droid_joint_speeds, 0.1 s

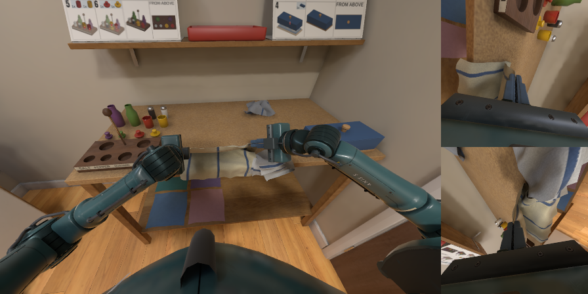R joints 31 54 -31 127 -130 58 -50, 493 -167 145, 68 47 -56, -63 0 -77, 2. L joints 42 26 -54 123 2 -95 149, 509 98 125, 83 2 -56, 56 2 83, 2. Torso joints 300. Base. Head -6 41. Camera 113 -8 475, 75 -7 -66, -10 -100 0

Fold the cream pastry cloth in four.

[0.62, -0.26, -0.10, -0.43, 0.51, 0.53, -0.13, 1.00, 0.30, -0.18, 0.33, -0.38, 0.60, -0.16, -0.28, 1.00, 0.001, 0.000, 0.000, 0.00, 0.00, 0.00]
